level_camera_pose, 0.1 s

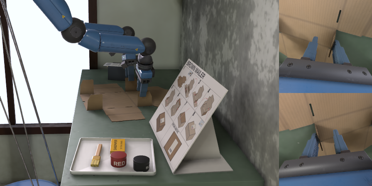R 20 522 1688, -8 96 27, -26 -28 92, 40. L -36 521 1888, 8 96 -27, -26 28 92, 40. Base. Camera 593, 1 30 95, 100 -2 0
R505630672492596527474472592040 L491630722508596473474528592040 B500500500

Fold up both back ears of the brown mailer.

R504632676489593536475462589040 L492632718511592463475538589040
